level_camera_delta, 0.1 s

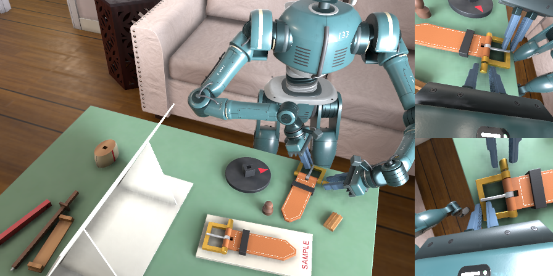R 347 962 924, 42 88 -22, -48 1 -88, 12. L 399 959 831, -68 63 37, 47 0 88, 25. Base. Camera 979, 0 67 74, 100 0 0

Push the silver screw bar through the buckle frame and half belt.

R498498501495500492488 L500491500502501503500 B500500500
